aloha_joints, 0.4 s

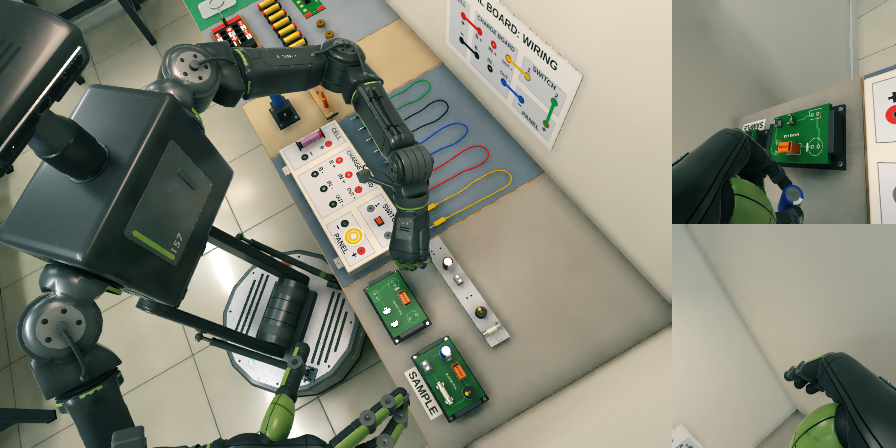R joints 46 44 -1 123 -105 74 -104, 465 -174 1278, 20 90 -39, 98 -16 13, 96, tips 15 -12 123, 21 106 124, 4 106 125, -13 107 122, -28 104 102. L joints 49 43 -62 102 79 -59 -56, 458 103 875, 27 0 -96, 11 99 3, 7, tips 15 -32 124, 16 -63 126, 7 -45 63, -10 -43 56, -22 -42 50. Torso joints 460. Camera 558 -192 1749, -30 34 -89, 94 29 -20
[0.848, 0.746, -1.076, 1.779, 1.374, -1.037, -0.971, 0.07, 0.015, -0.032, 0.124, 0.016, -0.063, 0.126, 0.007, -0.045, 0.063, -0.010, -0.043, 0.056, -0.022, -0.042, 0.050, 0.798, 0.776, -0.012, 2.154, -1.838, 1.292, -1.818, 1.00, 0.015, -0.012, 0.123, 0.021, 0.106, 0.124, 0.004, 0.106, 0.125, -0.013, 0.107, 0.122, -0.028, 0.104, 0.102, 0.460]

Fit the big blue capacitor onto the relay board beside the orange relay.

[0.876, 0.691, -1.073, 1.753, 1.232, -1.074, -0.597, 0.00, 0.017, -0.048, 0.119, 0.018, -0.046, 0.120, 0.007, -0.044, 0.063, -0.010, -0.043, 0.056, -0.022, -0.042, 0.050, 0.798, 0.776, -0.011, 2.154, -1.838, 1.292, -1.818, 1.00, 0.015, -0.012, 0.123, 0.021, 0.106, 0.124, 0.004, 0.106, 0.125, -0.013, 0.107, 0.122, -0.028, 0.104, 0.102, 0.460]
